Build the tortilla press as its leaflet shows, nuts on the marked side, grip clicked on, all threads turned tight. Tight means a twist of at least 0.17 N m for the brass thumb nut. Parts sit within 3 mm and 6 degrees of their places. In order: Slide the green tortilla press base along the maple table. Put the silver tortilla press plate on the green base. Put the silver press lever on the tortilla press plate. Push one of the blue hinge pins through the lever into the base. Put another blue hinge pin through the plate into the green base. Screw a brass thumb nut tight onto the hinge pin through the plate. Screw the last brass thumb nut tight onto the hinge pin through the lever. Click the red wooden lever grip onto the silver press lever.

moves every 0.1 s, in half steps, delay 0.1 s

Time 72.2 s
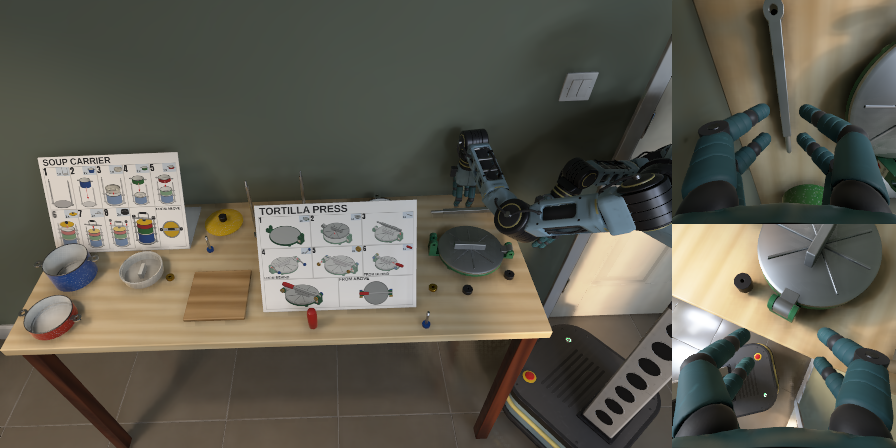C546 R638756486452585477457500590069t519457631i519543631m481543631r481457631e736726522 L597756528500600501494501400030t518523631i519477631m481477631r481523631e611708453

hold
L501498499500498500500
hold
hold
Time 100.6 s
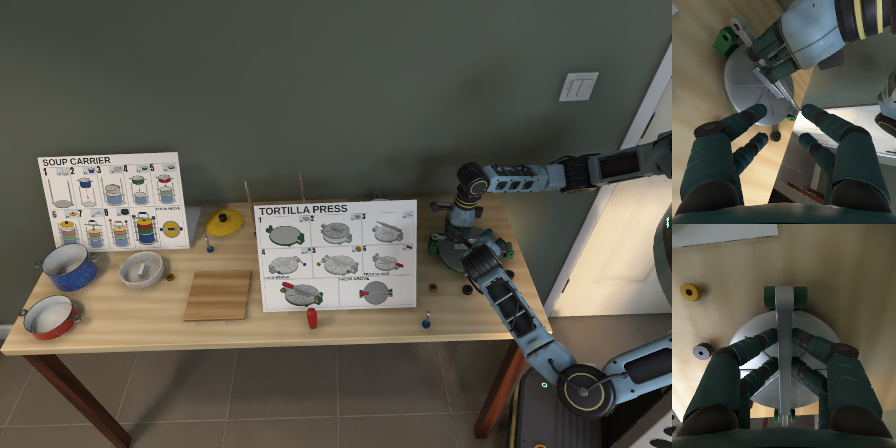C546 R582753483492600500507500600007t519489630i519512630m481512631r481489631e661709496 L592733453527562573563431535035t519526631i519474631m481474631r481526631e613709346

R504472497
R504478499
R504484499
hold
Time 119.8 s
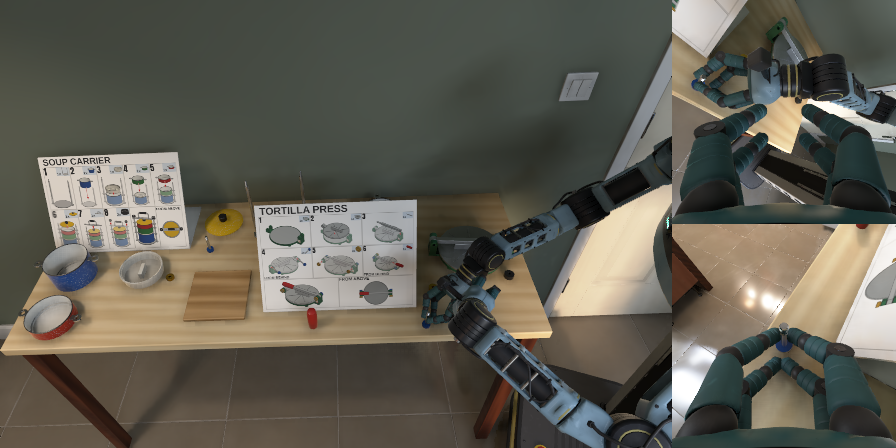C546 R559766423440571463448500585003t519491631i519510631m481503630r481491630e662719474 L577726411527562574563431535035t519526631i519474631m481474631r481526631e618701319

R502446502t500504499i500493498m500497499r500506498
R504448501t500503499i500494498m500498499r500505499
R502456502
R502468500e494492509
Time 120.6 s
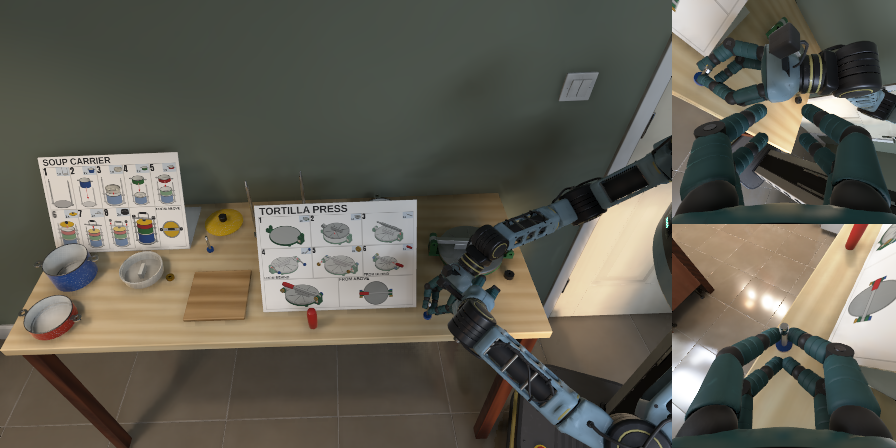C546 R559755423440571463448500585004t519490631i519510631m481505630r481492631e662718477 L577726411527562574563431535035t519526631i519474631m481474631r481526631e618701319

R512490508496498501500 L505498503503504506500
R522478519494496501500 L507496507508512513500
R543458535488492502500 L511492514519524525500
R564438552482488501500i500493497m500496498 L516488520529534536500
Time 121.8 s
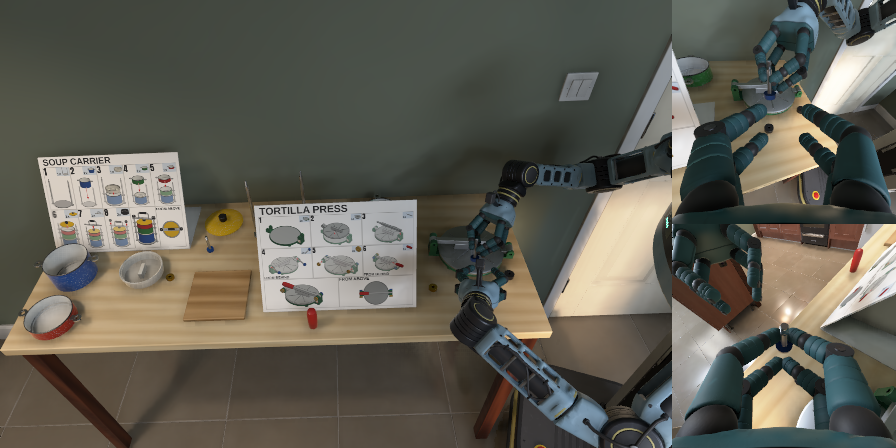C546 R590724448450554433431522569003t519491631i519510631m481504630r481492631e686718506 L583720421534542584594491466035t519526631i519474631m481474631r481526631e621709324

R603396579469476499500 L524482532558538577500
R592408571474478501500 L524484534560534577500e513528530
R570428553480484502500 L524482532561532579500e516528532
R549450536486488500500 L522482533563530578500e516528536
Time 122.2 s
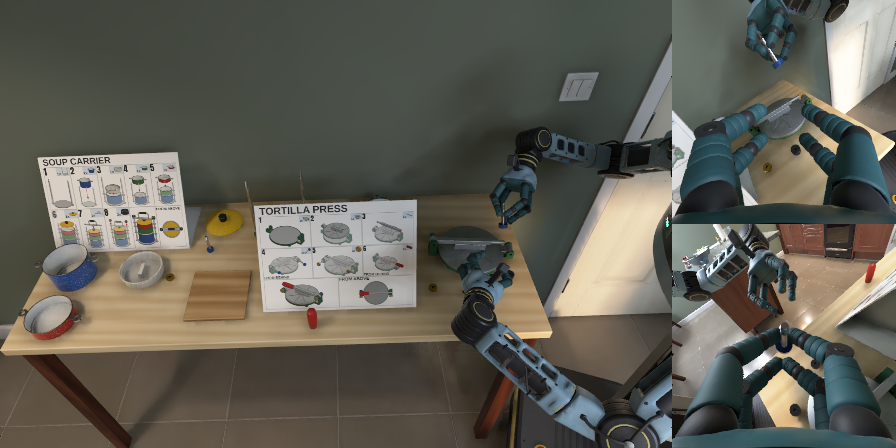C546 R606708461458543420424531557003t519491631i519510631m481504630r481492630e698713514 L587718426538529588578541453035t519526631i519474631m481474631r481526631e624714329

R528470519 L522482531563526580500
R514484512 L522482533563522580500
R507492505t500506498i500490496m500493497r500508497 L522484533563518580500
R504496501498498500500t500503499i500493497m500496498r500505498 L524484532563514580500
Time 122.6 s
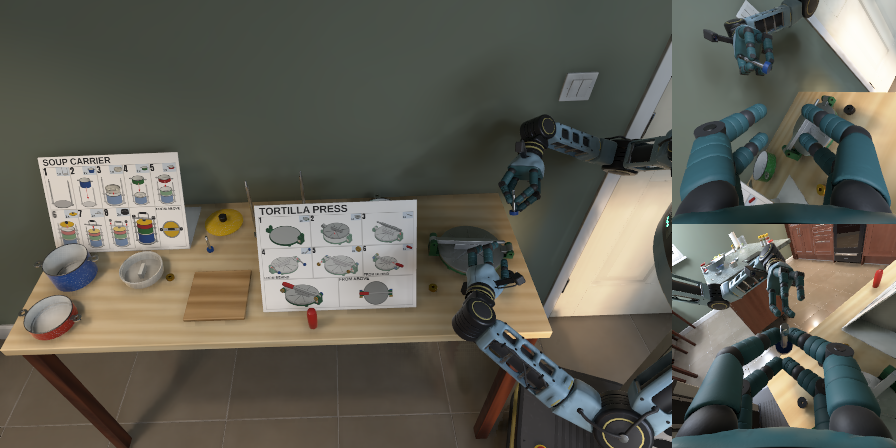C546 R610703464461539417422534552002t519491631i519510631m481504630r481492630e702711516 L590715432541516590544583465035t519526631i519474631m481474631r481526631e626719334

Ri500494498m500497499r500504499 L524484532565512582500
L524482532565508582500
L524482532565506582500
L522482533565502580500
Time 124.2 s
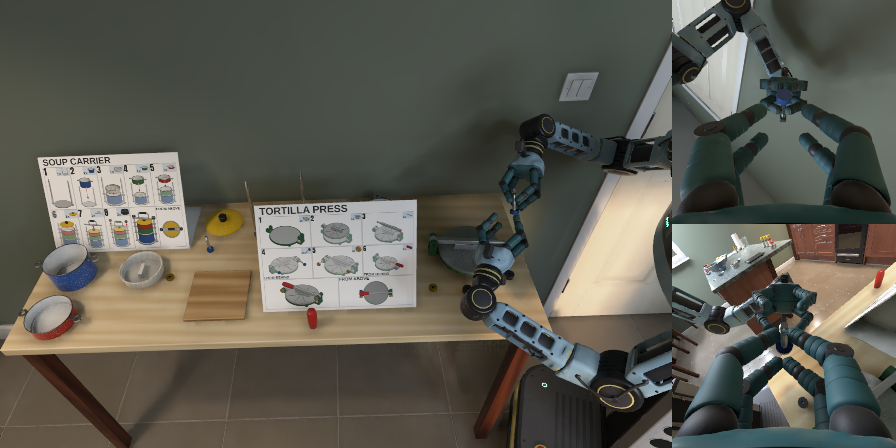C546 R611703465462539416421534551003t519491631i519510631m481505630r481492631e702711516 L601705449545474585423536552035t519526631i519474631m481474631r481526631e640729360

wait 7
R501500496 L501500496
R501500494 L501500494
hold
R501498496
hold
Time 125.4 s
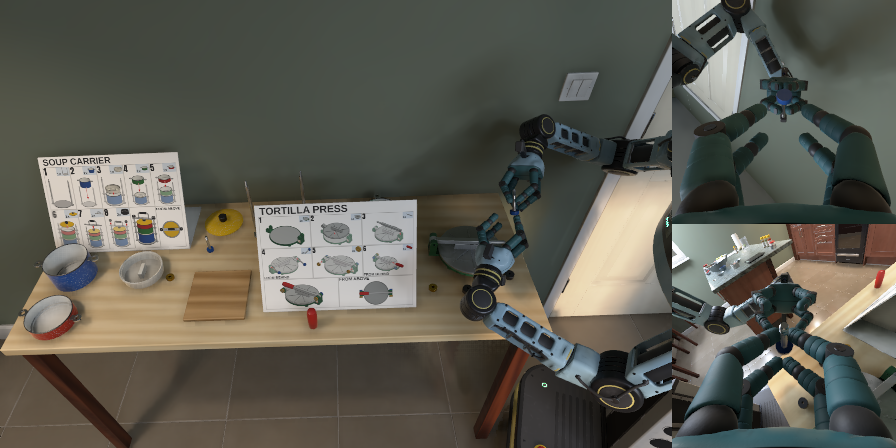C546 R611703464462539416421534551003t519491631i519510631m481505630r481492631e702712516 L601705448545474585422536552035t519526631i519474631m481474631r481526631e640729359

hold
L502498502502498500500
L505498505
L510496512506496497500
L516494520507496495500
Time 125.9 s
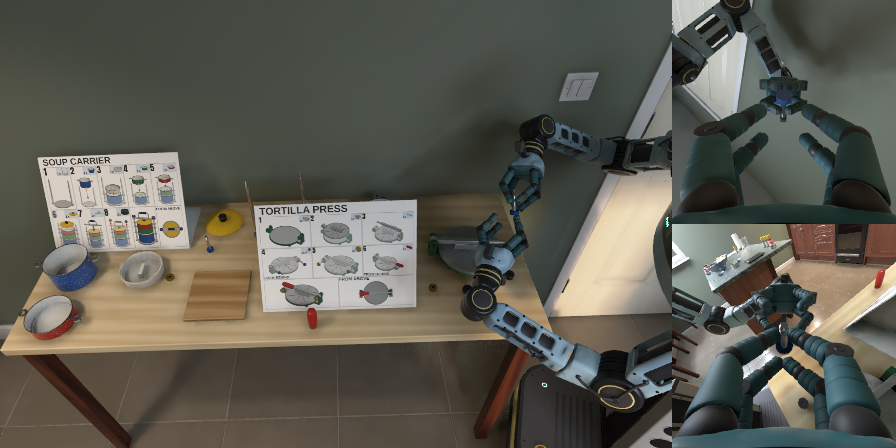C546 R611703464462539416421534551003t519491631i519510631m481505630r481492631e702712516 L601705449544474586422536552035t519526631i519474631m481474631r481526631e640729360

L521492527509496494500
L522492531509496494500
L522492531
L519490529506498497500
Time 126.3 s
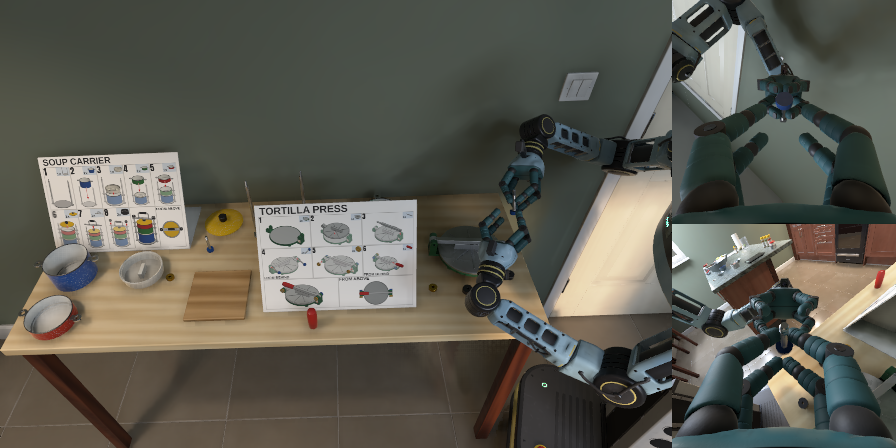C546 R611703464462539416421534551003t519491631i519510631m481505630r481492631e702712516 L604704453542469585422536552035t519526631i519474631m481474631r481526631e643730362

L514492522
L511492514
L507496507
hold
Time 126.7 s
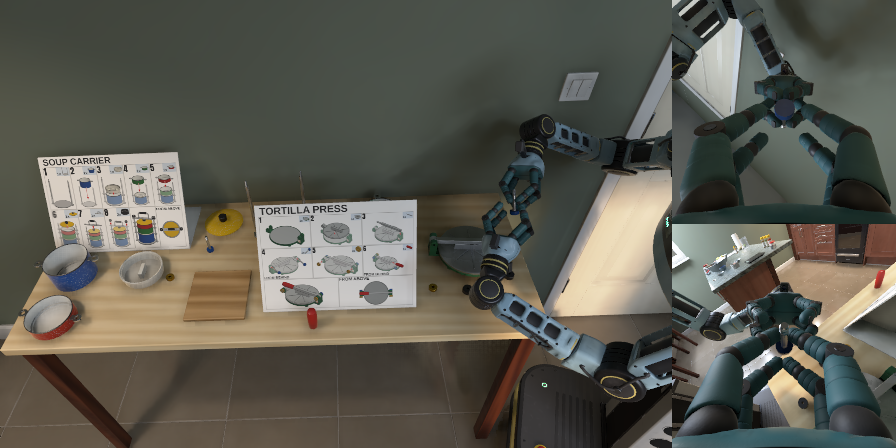C546 R611703464462539416421534551003t519491631i519510631m481505630r481492631e702712516 L606703457541466585422536552035t519526631i519474631m481474631r481526631e645730365

hold
hold
Lt500496500i500504500m500505500r500495500
hold
Lt500496500i500504500m500505500r500495500
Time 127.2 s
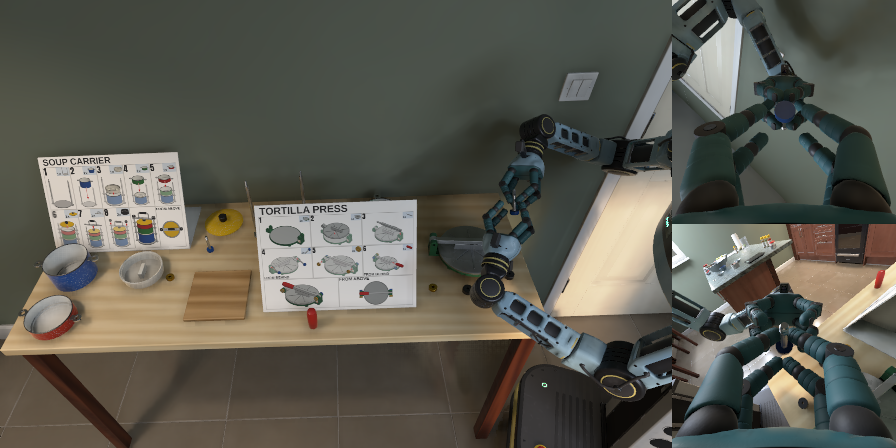C546 R611703464462539416421534551003t519491631i519510631m481505630r481492631e702712516 L606703457541466585422536552034t519525631i519475631m481474631r481525631e645730365

Lt500496500i500504500m500505500r500495500
Lt500496500i500504500m500505500r500495500
Lt500496500i500504500m500505500r500495500
Lt500496500i500504500m500505500r500495500
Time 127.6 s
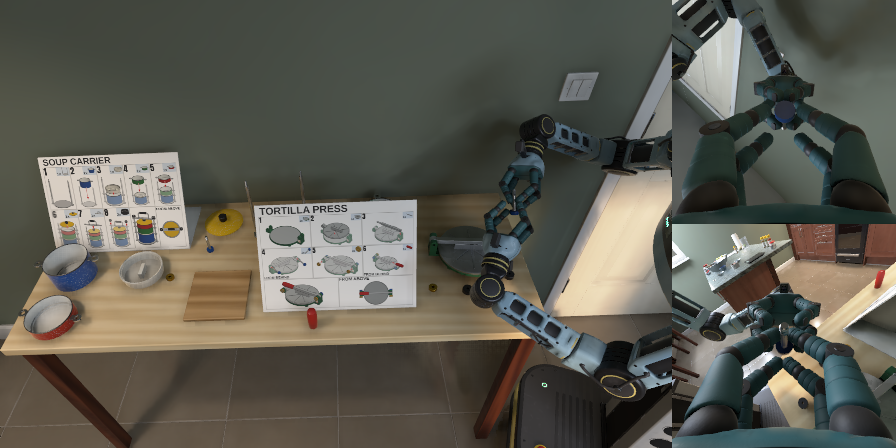C546 R611703464462539416421534551003t519491631i519510631m481505630r481492631e702712516 L606703457541466585422536552024t519520631i519480631m481481631r481519631e645730365

Lt500496500i500504500m500505500r500495500
Lt500501500i500499500m500505500r500495500
Li500499500m500505500r500495500
Lm500505500r500495500
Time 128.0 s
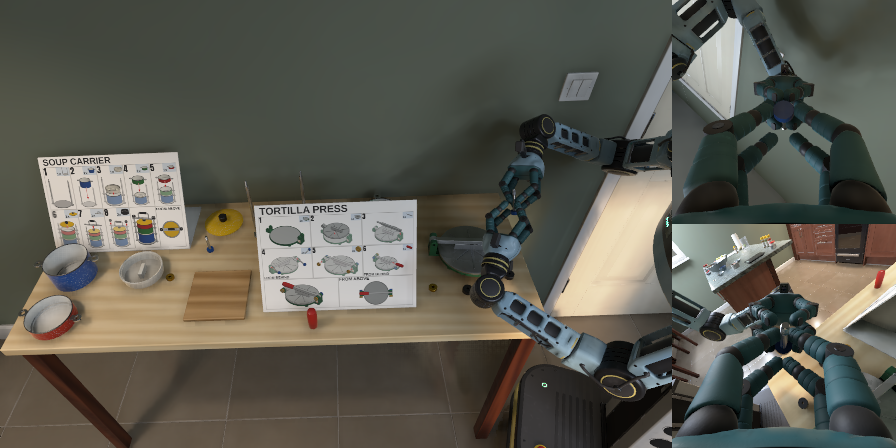C546 R611703464462539416421534551003t519491631i519510631m481505630r481492631e702712516 L606703457541466585422536552020t519517631i519482631m481486631r481513631e645730365

Lm500505500r500495500
Lm500505500r500495500
Lm500505500r500495500
Lt500499500i500502500m500501500r500499500
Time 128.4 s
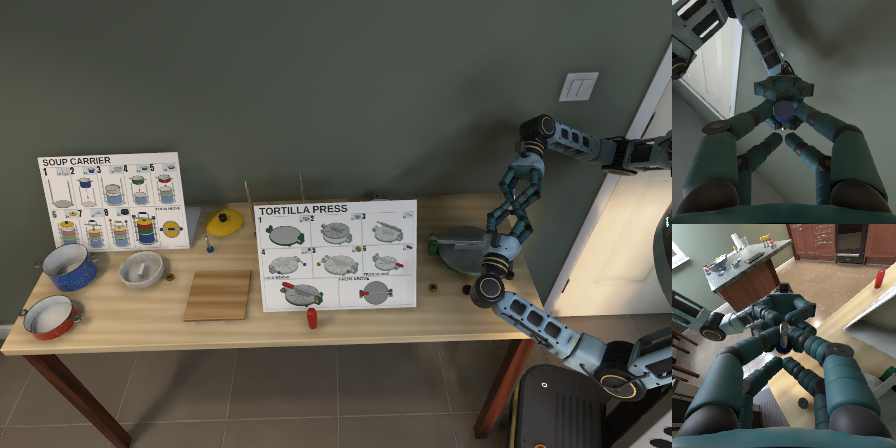C546 R611703464462539416421534551003t519491631i519510631m481505630r481492631e702712516 L606703457541466585422536552022t519519631i519481631m481492631r481508631e645730365

Lt500488496i500518493m500516491r500484491
Lt500496500i500505500m500503500r500497500
Lt500497499i500506498m500507497r500493497
Lt500486495i500521491m500522488r500478488
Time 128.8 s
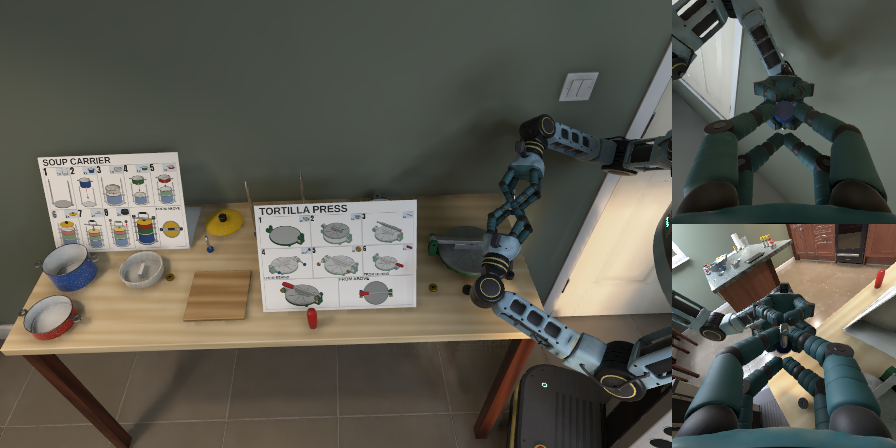C546 R611703464462539416421534551003t519491631i519510631m481505630r481492631e702712516 L606703457541466585422536552017t519517631i519483631m481494630r481506631e645730365

Lt500476487i500536478m500535474r500465474
Lt500473485i500539474m500538469r500462469
Li500539473r500462468
Li500540473
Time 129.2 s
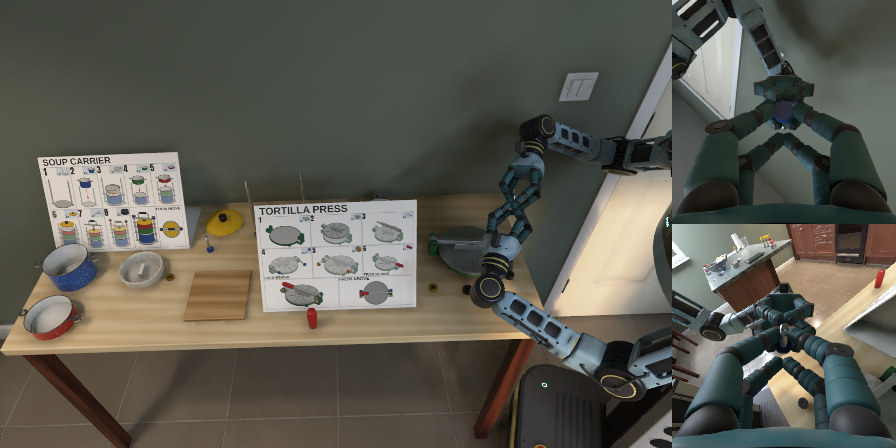C546 R611703464462539416421534551003t519491631i519510631m481505630r481492631e702712516 L606703457541466585422536552015t519515630i519484631m481495631r481505631e645730365

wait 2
Rt500501499i500496498m500498499r500502499
Rt500499500i500499500m500501500r500501500
Rt500498500i500502500m500502500r500498500
Rt500496500i500505500m500504500r500496500
Rt500490500i500511500m500512500r500489500
Rt500488500i500512499m500516500r500487500
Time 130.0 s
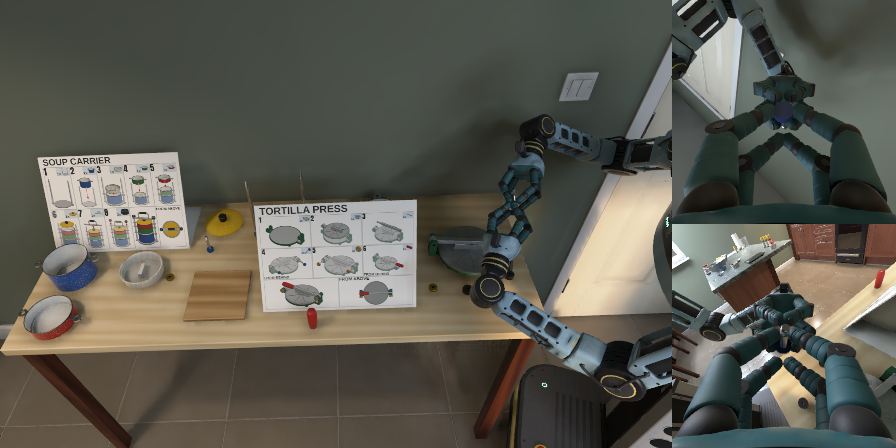C546 R611703464462539416421534551009t519488631i519513632m481508630r481490631e702712516 L606703457541466585422536552015t519515630i519484631m481495631r481504631e645730365

Rt500491500r500489500
Ri500505500
Rm500504500
hold
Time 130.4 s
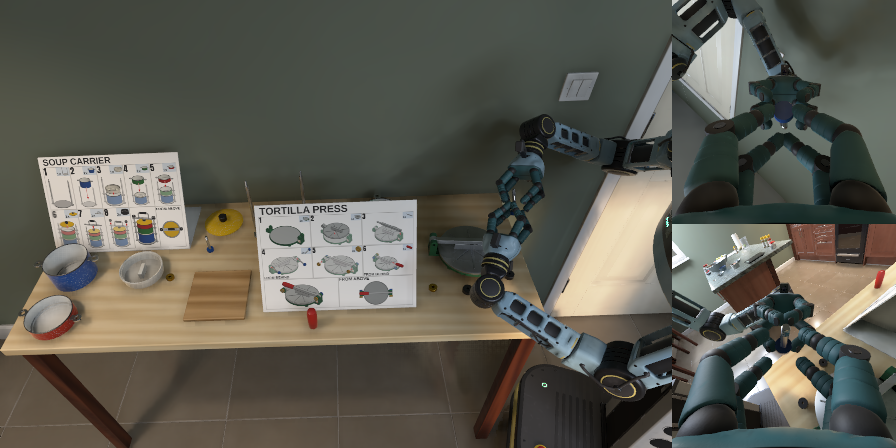C546 R611703464462539416421534551030t519477631i519524631m481523631r481478631e702712516 L606703457541466585422536552015t519515630i519484631m481495631r481504631e645730365

Rr500499500
hold
R502498500
R504498501
R508494509
R511490518
R518482531
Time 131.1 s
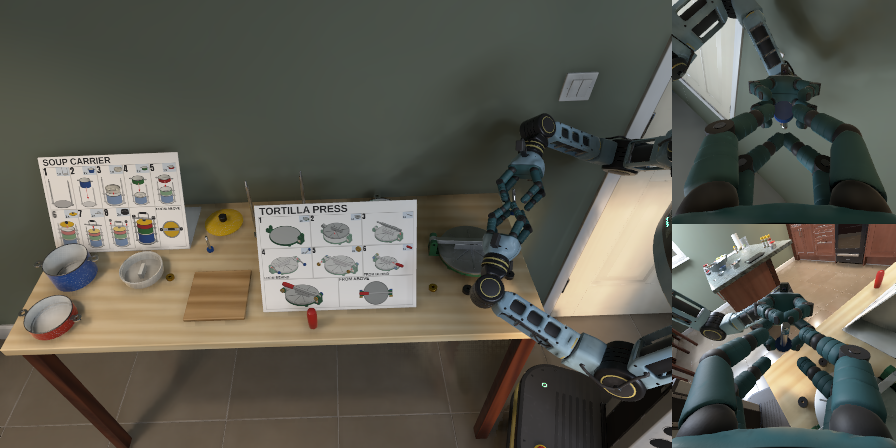C546 R611702465462539416421534551031t519477631i519524632m481523631r481477631e702711516 L606703457541466585422536552015t519515630i519484631m481495631r481504631e645730365

R524476546
R525474552
R524476546
R518482531
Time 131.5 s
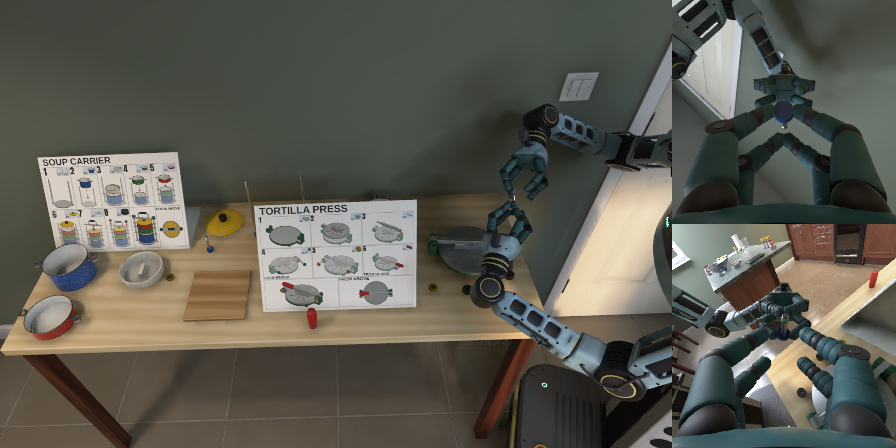C546 R614699472462538416421534552031t519477631i519524632m481523631r481477631e705709518 L606703457541466585422536552015t519515630i519484631m481495631r481504631e645730365

hold
hold
R502498500
hold
hold
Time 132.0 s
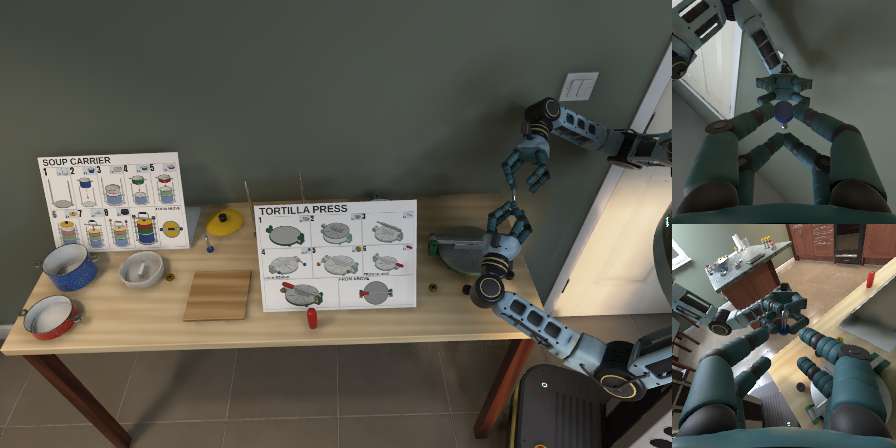C546 R616697476462538416421534551031t519477631i519524632m481523631r481477631e706708519 L606703457541466585422536552015t519515630i519484631m481495631r481504631e645730365

R502498498
R498502500500502502500t500488500i500511500m500512501r500488500 L498502498496498503500
R491512506501506504500t500483500i500516500m500517501r500483500 L491510497493494507500
R475532519502512512500m500516500 L478526500483486517500
R457556532503522520500 L462544501471476530500t499475487i500540472
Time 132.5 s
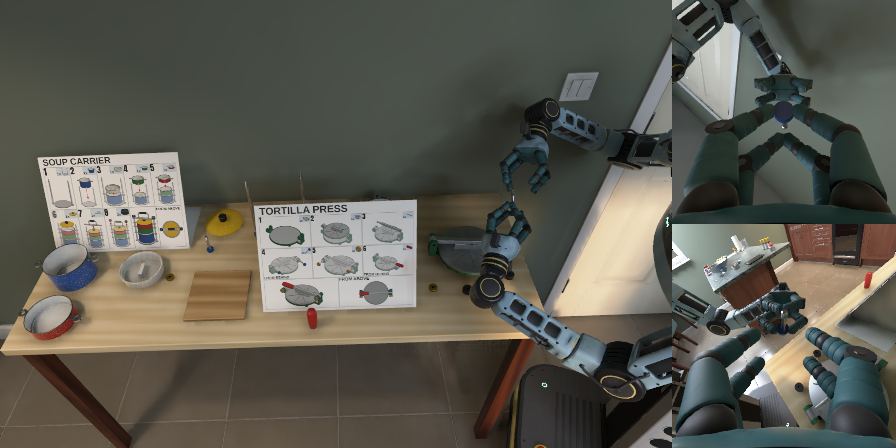C546 R615698477460538417422533553052t519465631i519533632m481533632r481467631e707708519 L605704458540469586421535550015t519515630i519484631m481495631r481504631e645730365

R439582547505528526500 L446564503457470542500
R427604556505534530500 L432580506447464554500
R421622561506536532500 L422592508438462562500
R422636563505538530500 L418598508430464565500
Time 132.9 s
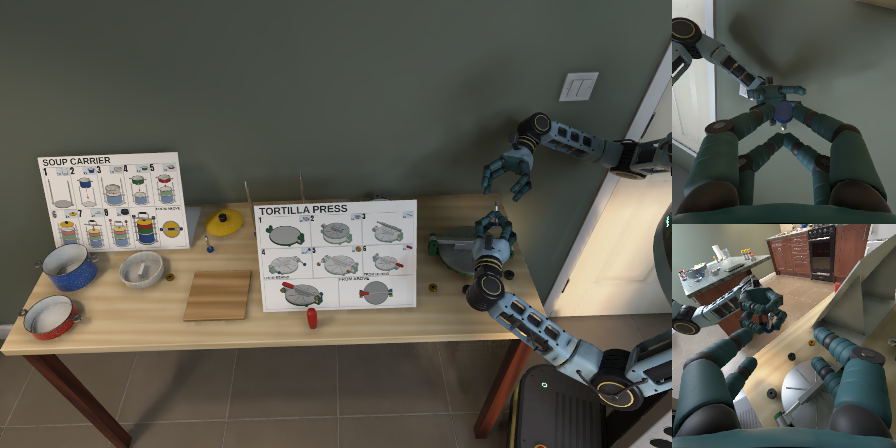C546 R605711484444533424426522564063t519460631i519539632m481540631r481460631e708713515 L597715459530498595408525529015t518515630i519484631m481495631r481504631e641730360

R425646560507538527500 L416600507426468566500
R429652557509536527500 L414598509424472566500
R434648550508534525500 L417598511424476564500
R441638545508532523500 L419596512423480560500
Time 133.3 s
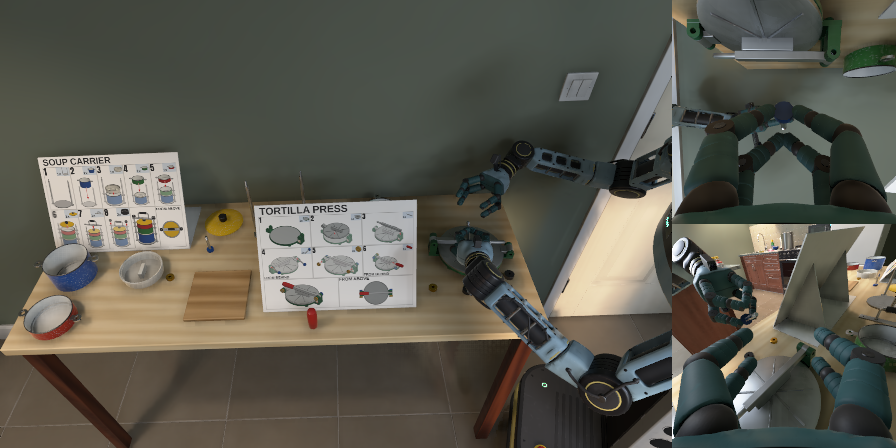C546 R592733494427524436437510577063t519460631i519539632m481540631r481460631e706722505 L583732461507541591400497509015t518515630i519484631m481495631r481504631e632726356

R453616535507528517500 L429588513430484551500
R467586522506520511500 L441574512442488541500
R480554512505514507500 L459556511460492527500
R491528506 L477536508476496516500
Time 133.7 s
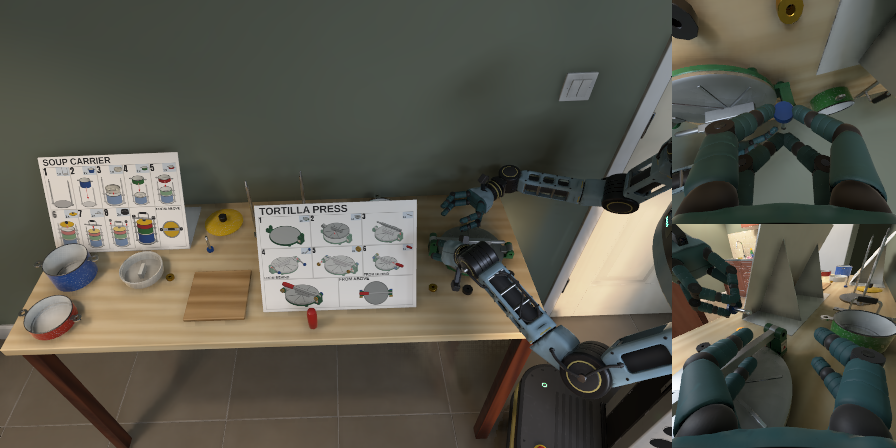C546 R585750500417518447447502585063t519460631i519539632m481540631r481460631e699727496 L571747463486570570404474506015t518515630i519484631m481495631r481504631e624720361

R496512503 L491520506
hold
hold
L500500500
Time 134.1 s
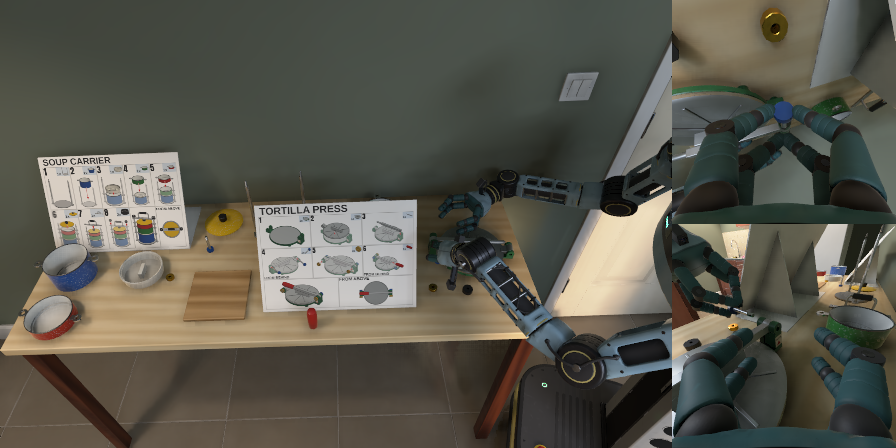C546 R584753501415517450449500586063t519460631i519539632m481540631r481460631e697728494 L569750464481574565405469507015t518515630i519484631m481495631r481504631e622718365

hold
hold
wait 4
L500502500
L498506500
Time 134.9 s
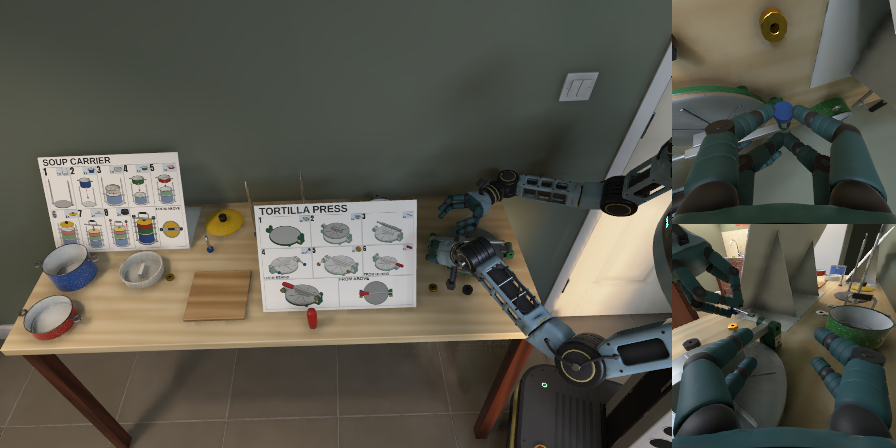C546 R584753501415518450449500586063t519460631i519539632m481540631r481460631e697728494 L569750464481574565405469507015t518515630i519484631m481495631r481504631e622718365

L496512503500500502500t501476488i499540471
L497514505
L497514507
L499508506
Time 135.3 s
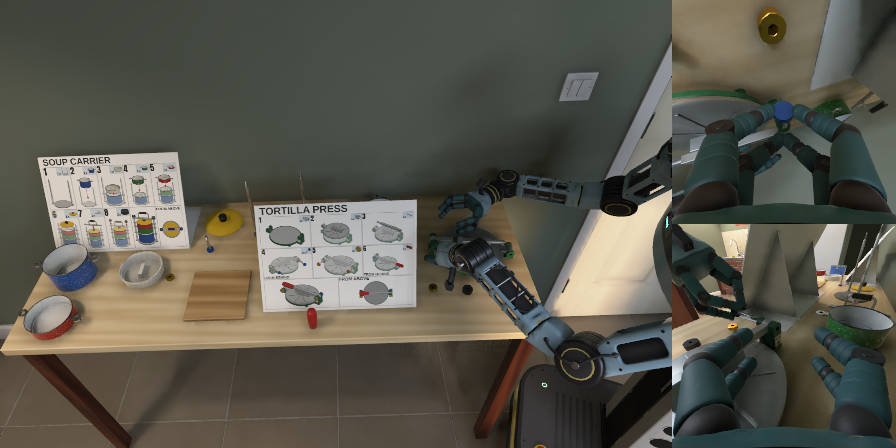C546 R584753501415518450449500586063t519460631i519539632m481540631r481460631e697728494 L568752465481574565405469507015t519515630i519484630m481495631r481504631e622718366

hold
L500500502
hold
L502498502
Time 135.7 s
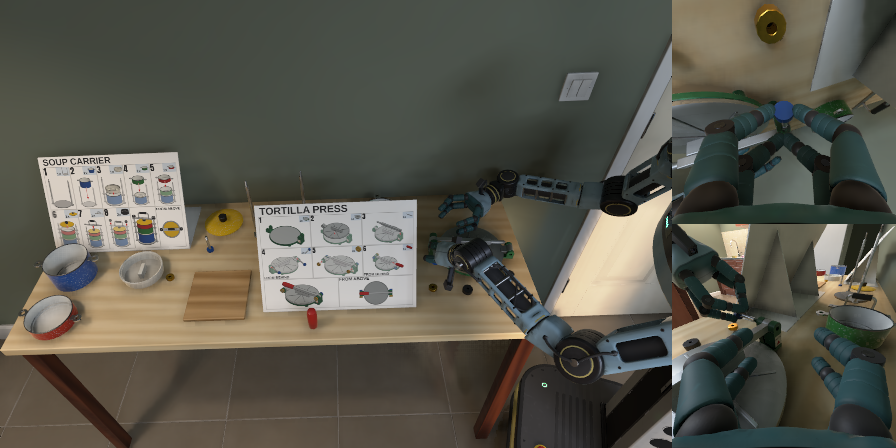C546 R584753501415518450449500586063t519460631i519539632m481540631r481460631e697728494 L568753466481574565405469507015t519515630i519484630m481495631r481504631e622718367

hold
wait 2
L502498500
L502500500
L500500500
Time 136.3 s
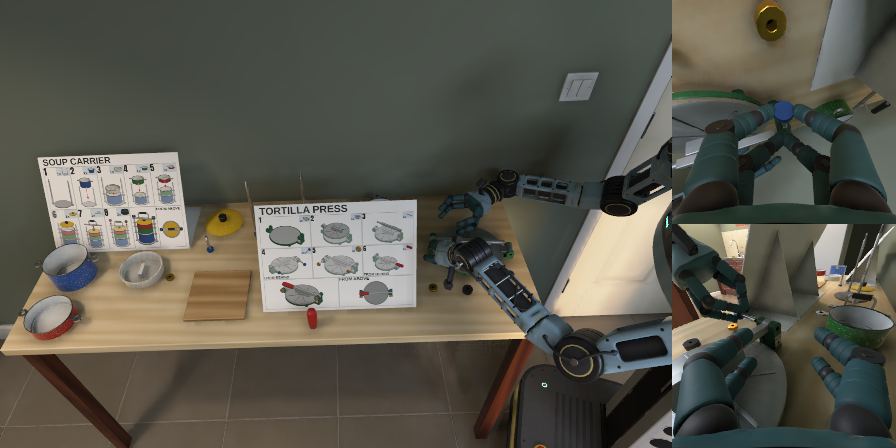C546 R584753501415518450449500586063t519460631i519539632m481540631r481460631e697728494 L568753467481574565405469507015t519515630i519484630m481495631r481504631e622717367

hold
L500498500
L500496500
hold
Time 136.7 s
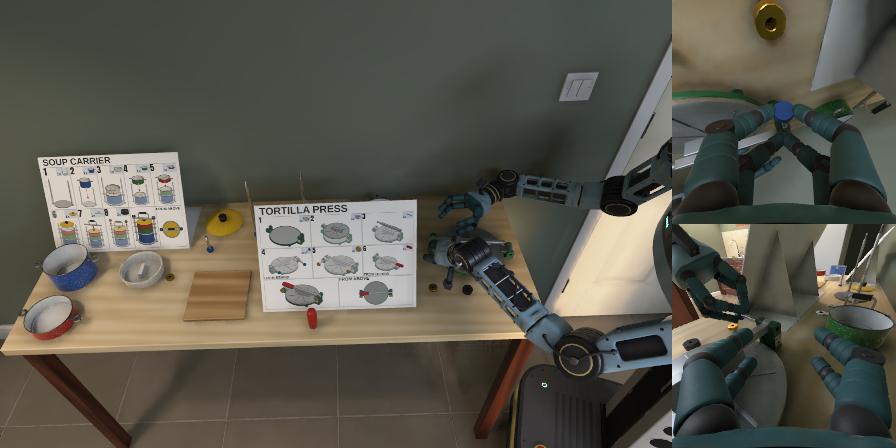C546 R584753501415518450449500586063t519460631i519539632m481540631r481460631e697728494 L568754467481574565405469507015t519515630i519484630m481495631r481504631e622717368

L502496500
L504496499
hold
L502498500
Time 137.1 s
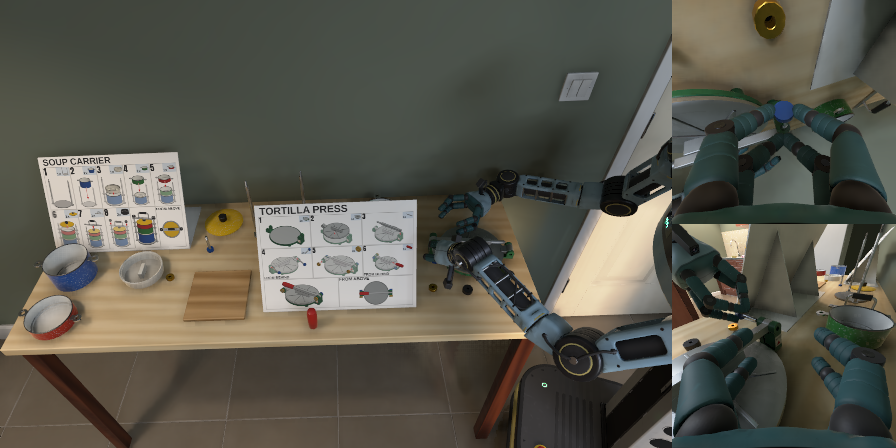C546 R584753501415518450449500586063t519460631i519539632m481540631r481460631e697728494 L568753467481574565405469507015t519515630i519484630m481495631r481504631e622717368

L502500502
L501500504
hold
L503498506
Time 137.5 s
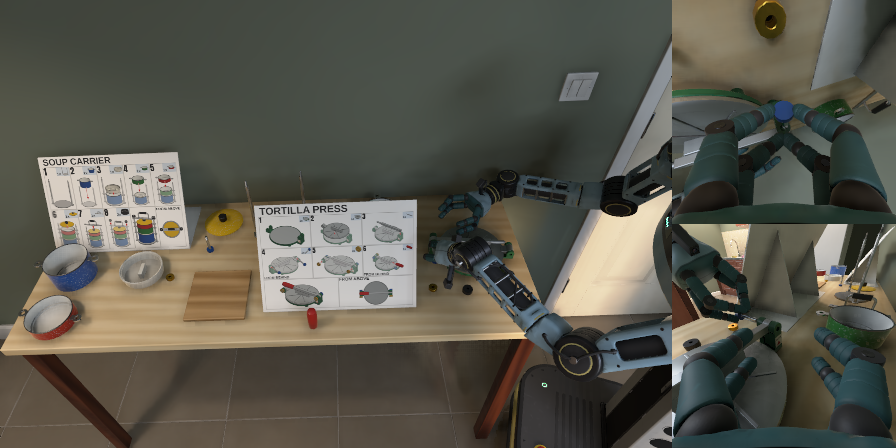C546 R584753501415518450449500586063t519460631i519539632m481540631r481460631e697728494 L568753467481574565405469507015t519515630i519484630m481495631r481504631e622717368

hold
L503498504
hold
hold
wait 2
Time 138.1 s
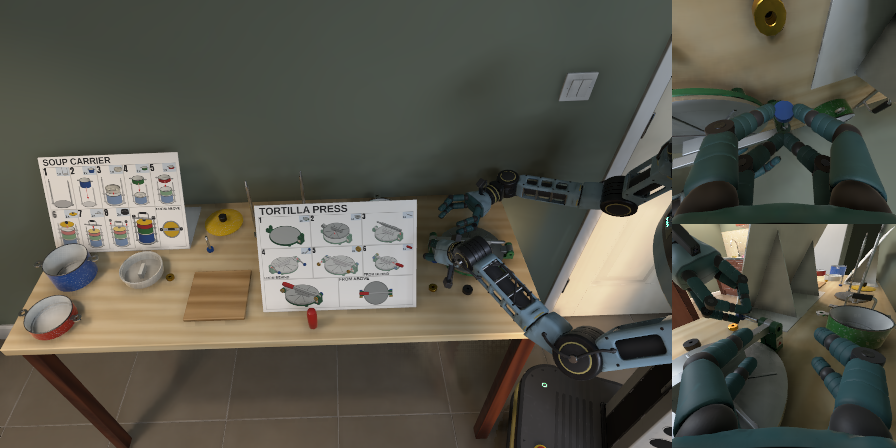C546 R584753501415518450449500586063t519460631i519539632m481540631r481460631e697728494 L568753468481574565405469507015t519515630i519484630m481495631r481504631e622717369

L503498504
L503498508
L504498510
L504498511
L504498511
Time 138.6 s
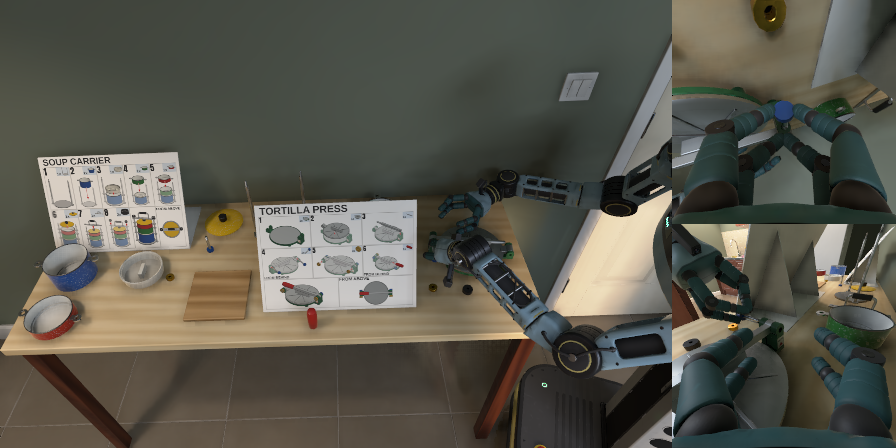C546 R584753501415518450449500586063t519460631i519539632m481540631r481460631e697728494 L568753469481574565405469507015t519515630i519484630m481495631r481504631e622717369

L504498511
L504498511
L504500510
L503500508
